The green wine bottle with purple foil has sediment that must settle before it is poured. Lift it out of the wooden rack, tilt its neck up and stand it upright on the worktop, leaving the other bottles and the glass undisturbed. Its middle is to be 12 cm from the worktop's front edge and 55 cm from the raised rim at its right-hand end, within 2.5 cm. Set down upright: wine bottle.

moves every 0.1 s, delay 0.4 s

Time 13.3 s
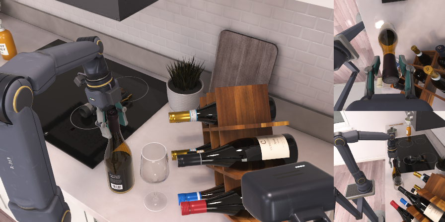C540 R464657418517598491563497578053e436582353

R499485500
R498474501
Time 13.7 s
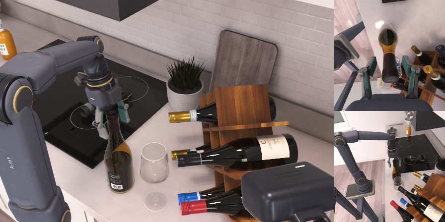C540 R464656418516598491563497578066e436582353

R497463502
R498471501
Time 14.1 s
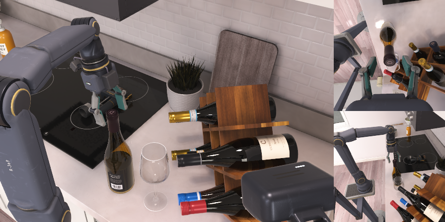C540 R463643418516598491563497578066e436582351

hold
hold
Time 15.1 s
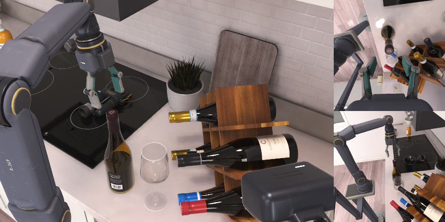C540 R462632419516598491563497578066e436582352

hold
hold
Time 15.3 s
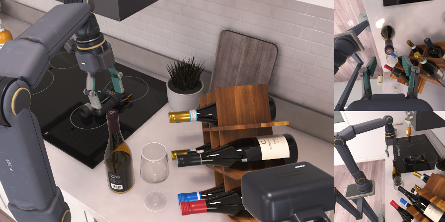C540 R462632419516598491563497578066e436582352

hold
hold
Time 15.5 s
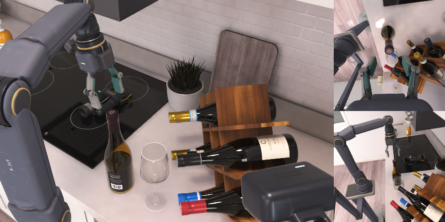C540 R462632419516598491563497578066e436582352

hold
hold
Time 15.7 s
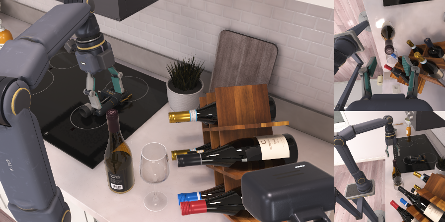C540 R462632419516598491563497578066e436582351

hold
hold
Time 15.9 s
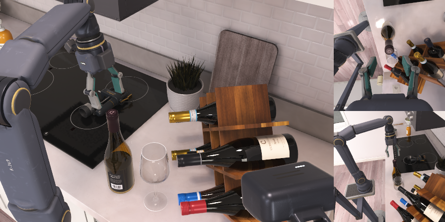C540 R462632419516598491563497578066e436582351

done
